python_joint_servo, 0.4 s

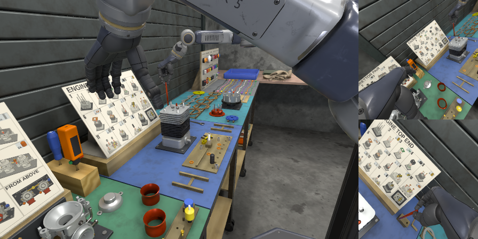R joints 25 83 -83 51 72 -55 14, 713 -163 254, 0 0 -100, 97 25 0, 0, tips 15 39 124, 16 56 125, 7 45 63, -10 42 56, -22 42 51. L joints 80 75 -55 81 92 -90 -20, 461 437 357, -6 -17 -98, -94 34 0, 96, tips 15 23 117, 21 -117 118, 4 -117 119, -13 -117 115, -28 -115 94. Torso joints 675. Base. Camera 231 735 457, 39 -84 -37, -91 -41 -4
right.servo_j([0.436, 1.456, -1.446, 0.892, 1.258, -0.961, 0.237])
right.gripper.move(0.000)
right.move_thumb(0.015, 0.039, 0.124)
right.move_index(0.016, 0.056, 0.125)
right.move_middle(0.007, 0.045, 0.063)
right.move_ring(-0.010, 0.042, 0.056)
right.move_little(-0.022, 0.042, 0.051)
left.servo_j([1.400, 1.314, -0.966, 1.410, 1.608, -1.574, -0.348])
left.gripper.move(0.096)
left.move_thumb(0.015, 0.023, 0.117)
left.move_index(0.021, -0.117, 0.118)
left.move_middle(0.004, -0.117, 0.119)
left.move_ring(-0.013, -0.117, 0.115)
left.move_little(-0.028, -0.115, 0.094)
torso.move(0.675)
base.move(0.000, 0.000, 0.000)

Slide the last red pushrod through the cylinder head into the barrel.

right.servo_j([0.535, 1.522, -1.404, 1.204, 1.368, -1.072, 0.169])
right.move_thumb(0.016, 0.052, 0.120)
right.move_index(0.018, 0.043, 0.120)
right.move_middle(0.007, 0.045, 0.062)
right.move_little(-0.021, 0.041, 0.051)
left.servo_j([1.398, 1.318, -0.964, 1.408, 1.610, -1.576, -0.347])
left.move_index(0.022, -0.117, 0.118)
left.move_middle(0.003, -0.117, 0.118)
torso.move(0.673)
